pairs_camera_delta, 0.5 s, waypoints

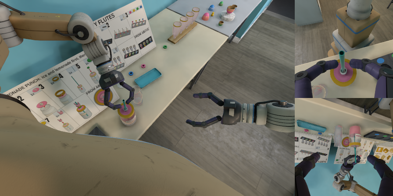R 176 39 491, -80 -5 59, -37 82 -44, 99, tips 0 -58 146, 0 57 146. L -92 33 520, 37 87 32, -84 46 -29, 20, tips 0 19 130, 0 -18 130. Base. Camera 662, 0 -47 -88

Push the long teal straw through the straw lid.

R: position x=+0 y=+0 z=+0 rotation rx=+0.0 ry=+0.1 rz=-0.2 grip=+1 thumb thumb_x=+0 thumb_y=+0 thumb_z=+0 index index_x=+0 index_y=+0 index_z=+0 | L: position x=+1 y=+0 z=+1 grip=-13 thumb thumb_x=+0 thumb_y=-6 thumb_z=+0 index index_x=+0 index_y=+8 index_z=+0 | base forward=+0 left=+0 turn_left=+0.0
